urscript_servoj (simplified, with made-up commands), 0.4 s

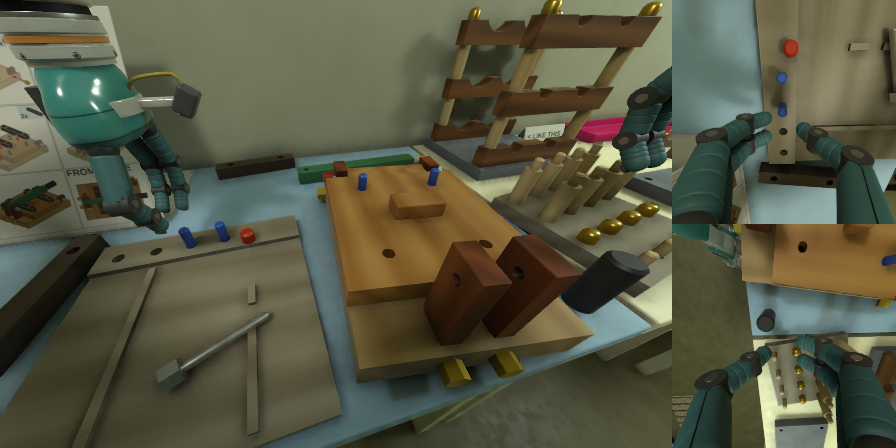R joints 96 89 -90 127 95 -73 40, 369 -292 160, 5 0 -100, 95 30 5, 27, tips 0 -22 146, 12 22 147, -12 22 146. L joints 79 65 -77 112 -95 78 -103, 416 211 79, -1 0 -100, -98 -21 1, 26, tips 0 22 145, 12 -21 147, -12 -21 147. Torso joints 479. Base. Head 0 40. Camera 193 0 243, 77 0 -64, 0 -100 0
right: servoj([1.6735, 1.5516, -1.5696, 2.2152, 1.6527, -1.2668, 0.6982])
right: rq_move(200)
right: set_thumb([0.000, -0.022, 0.146])
right: set_index([0.012, 0.022, 0.147])
right: set_middle([-0.012, 0.022, 0.146])
left: servoj([1.3841, 1.1416, -1.3501, 1.9625, -1.6564, 1.3560, -1.8028])
left: rq_move(203)
left: set_thumb([0.000, 0.022, 0.145])
left: set_index([0.012, -0.021, 0.147])
left: set_middle([-0.012, -0.021, 0.147])
set_torso([0.479])
set_base([0.000, 0.000, 0.0000])
set_head([-0.0008, 0.6974])

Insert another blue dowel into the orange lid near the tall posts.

right: rq_move(199)
right: set_thumb([0.000, -0.023, 0.146])
right: set_index([0.012, 0.021, 0.147])
right: set_middle([-0.012, 0.022, 0.147])
left: servoj([1.3406, 1.1189, -1.3719, 1.9507, -1.7180, 1.3154, -1.7834])
left: set_index([0.012, -0.021, 0.146])
left: set_middle([-0.012, -0.021, 0.146])
set_head([0.0011, 0.6974])
